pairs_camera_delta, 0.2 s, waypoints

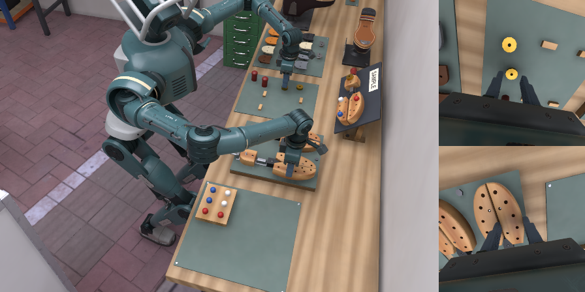R 235 70 1287, 1 67 74, -28 71 -64, 46. L 275 -267 1612, 1 67 74, -28 71 -64, 37. Base. Camera 1058, -1 -67 -74

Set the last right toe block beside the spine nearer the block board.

R: position x=+0 y=+0 z=+1 grip=-10 | base forward=+0 left=+0 turn_left=+0.0
